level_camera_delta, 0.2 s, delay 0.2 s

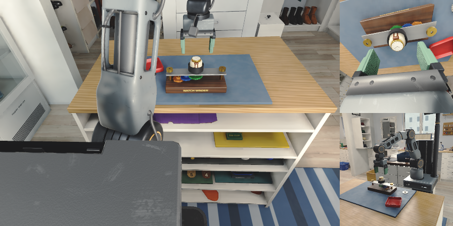R 79 331 677, 0 100 -1, -100 0 6, 84. Base. Camera 503, -3 68 73, 100 5 0

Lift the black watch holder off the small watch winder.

R500507507501500500500 B500500500
